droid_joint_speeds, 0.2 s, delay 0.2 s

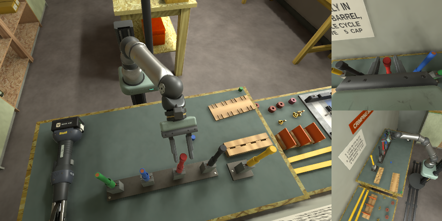R joints -3 35 21 48 -35 45 27, 809 133 1392, 85 0 -53, 0 -100 0, 39. Torso joints 578. Base. Camera 958 38 1938, -51 12 -85, 21 98 1

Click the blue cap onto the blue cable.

[0.17, -0.32, 0.23, 0.42, -0.15, -0.02, 0.18, 0.64, -0.001, 0.000, 0.000, 0.00]
